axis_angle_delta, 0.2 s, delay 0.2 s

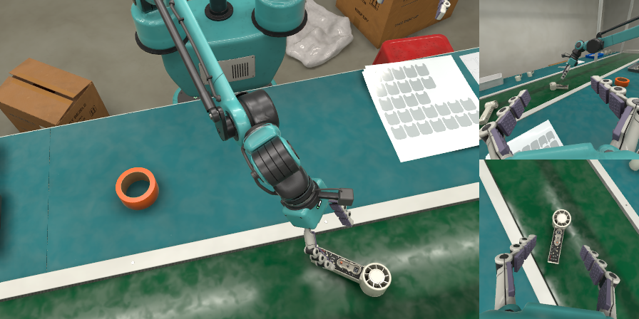R 784 137 882, 34 45 -83, 80 -60 0, 90. L 358 390 1067, 88 -48 -7, -47 -88 11, 116. Camera 1051 -67 1714, -51 4 -86, 16 99 -4

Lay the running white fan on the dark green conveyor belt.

done
